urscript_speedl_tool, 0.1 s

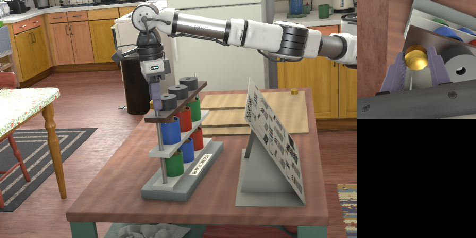R -96 370 1262, 0 100 0, -20 0 98, 31. Base. Camera 1501, -3 31 95, 99 10 0

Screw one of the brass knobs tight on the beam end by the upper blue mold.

speedl(in_tool([0.000, 0.000, 0.000, 0.00, 0.00, 0.00]), a=5)
rq_move(149)
set_base([0.000, 0.000, 0.00])
